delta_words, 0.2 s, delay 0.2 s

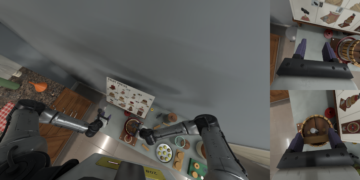R 0 792 -26, -55 79 26, 42 0 91, 75. L -238 782 75, 25 77 59, 92 0 -40, 50. Base. Head 11 69. Camera 1023, 0 93 36, 100 0 0

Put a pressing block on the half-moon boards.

R left 3 down 9 away 2 close 10 L right 0 B500500500
